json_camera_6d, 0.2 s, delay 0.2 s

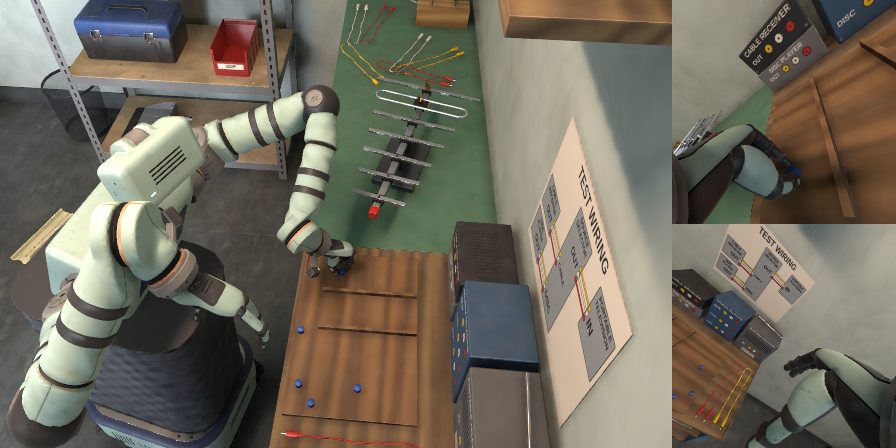R -144 140 779, 0 65 76, 95 23 -20, 81, tips 13 -10 103, 18 89 104, 3 90 105. L 14 110 1370, 1 65 76, -91 32 -26, 3, tips 13 -28 104, 13 -51 106, 6 -37 57. Base. Camera 1134, -1 -65 -76
{"right": {"position": [-0.144, 0.140, 0.779], "rotation": [0.309, -0.723, 0.618, 0.951, 0.233, -0.203], "gripper": 0.081, "thumb": [0.013, -0.010, 0.103], "index": [0.018, 0.089, 0.104], "middle": [0.003, 0.090, 0.105]}, "left": {"position": [0.014, 0.110, 1.370], "rotation": [0.418, 0.687, -0.595, -0.909, 0.324, -0.264], "gripper": 0.003, "thumb": [0.013, -0.028, 0.104], "index": [0.013, -0.051, 0.106], "middle": [0.006, -0.037, 0.057]}, "base": [0.000, 0.000, 0.000]}

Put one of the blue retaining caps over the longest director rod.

{"right": {"position": [-0.144, 0.140, 0.779], "rotation": [0.309, -0.722, 0.618, 0.951, 0.233, -0.203], "gripper": 0.081, "thumb": [0.013, -0.010, 0.103], "index": [0.018, 0.089, 0.104], "middle": [0.003, 0.090, 0.105]}, "left": {"position": [0.022, 0.081, 1.364], "rotation": [0.410, 0.685, -0.602, -0.912, 0.315, -0.262], "gripper": 0.000, "thumb": [0.014, -0.036, 0.102], "index": [0.014, -0.043, 0.103], "middle": [0.006, -0.037, 0.054]}, "base": [0.000, 0.000, 0.000]}
